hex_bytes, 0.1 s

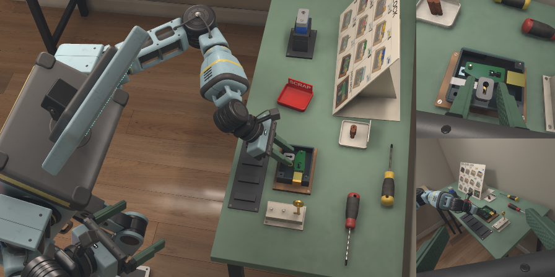R -235 1100 596, 70 29 65, 68 1 -74, 110. L 85 1457 987, 69 70 -15, -21 0 -98, 31. Base. Camera 2355, -7 81 59, 100 9 0

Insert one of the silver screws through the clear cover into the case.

8008008008008008000008558207A28537B6738B75800800800
